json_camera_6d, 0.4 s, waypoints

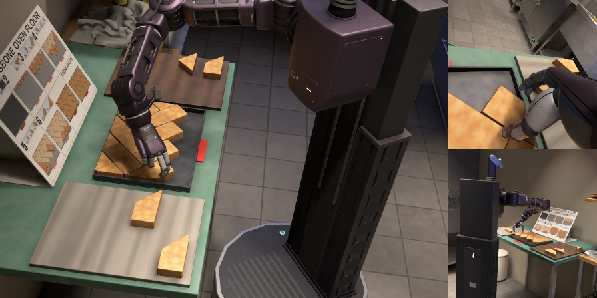R -171 34 1501, -7 66 75, 60 63 -49, 61, tips 13 2 104, 20 76 105, 5 76 105, -8 33 55, -18 33 50. Base. Camera 1876, 8 -75 -65
{"arm": {"position": [-0.171, 0.034, 1.501], "rotation": [0.796, -0.414, 0.441, 0.601, 0.628, -0.495], "gripper": 0.061, "thumb": [0.013, 0.002, 0.104], "index": [0.020, 0.076, 0.105], "middle": [0.005, 0.076, 0.105], "ring": [-0.008, 0.033, 0.055], "little": [-0.018, 0.033, 0.050]}, "base": [0.000, 0.000, 0.000]}

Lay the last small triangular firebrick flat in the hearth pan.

{"arm": {"position": [-0.182, -0.025, 1.537], "rotation": [0.938, -0.164, 0.306, 0.337, 0.643, -0.688], "gripper": 0.059, "thumb": [0.013, 0.003, 0.104], "index": [0.020, 0.076, 0.105], "middle": [0.005, 0.076, 0.106], "ring": [-0.008, 0.034, 0.055], "little": [-0.017, 0.033, 0.050]}, "base": [0.000, 0.000, 0.000]}
